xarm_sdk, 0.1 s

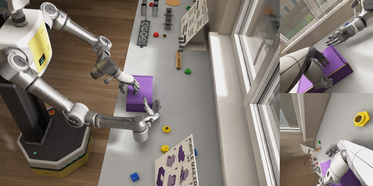R 757 -119 896, -22 93 29, 70 36 -62, 77, tips 11 4 134, 25 98 135, 7 97 135, -11 98 131. L 619 -52 873, 7 1 -100, -100 -5 -7, 51, tips 13 -17 134, 25 -84 135, 7 -83 135, -11 -85 131. Base. Camera 769 -1112 2056, -5 67 -74, 99 10 2
right.set_servo_cartesian([756.7, -118.8, 895.6, -65.0, -46.8, -5.4])
right.set_gripper_position(634)
right.move_thumb(11.0, 4.0, 133.6)
right.move_index(24.9, 97.6, 135.4)
right.move_middle(6.7, 97.5, 134.9)
right.move_ring(-11.1, 97.9, 131.1)
left.set_servo_cartesian([618.7, -52.4, 873.3, -175.8, 0.1, -87.3])
left.set_gripper_position(415)
left.move_thumb(13.1, -17.0, 134.0)
left.move_index(24.9, -84.4, 135.2)
left.move_middle(6.5, -83.3, 134.8)
left.move_ring(-11.2, -85.5, 131.2)
base.move(0.0, 0.0, 0.0)

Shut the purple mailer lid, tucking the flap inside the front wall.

right.set_servo_cartesian([760.5, -132.6, 901.0, -65.0, -46.8, -5.4])
right.set_gripper_position(635)
right.move_thumb(11.1, 3.9, 133.6)
right.move_index(24.9, 97.7, 135.4)
right.move_middle(6.6, 96.9, 134.9)
right.move_ring(-10.9, 97.6, 131.3)
left.set_servo_cartesian([615.7, -46.1, 886.2, -175.9, 0.1, -87.3])
left.set_gripper_position(421)
left.move_thumb(12.7, -16.9, 134.0)
left.move_index(24.8, -84.3, 135.3)
left.move_middle(6.5, -84.7, 134.8)
left.move_ring(-11.3, -85.1, 131.2)
base.move(0.1, 0.0, 0.0)
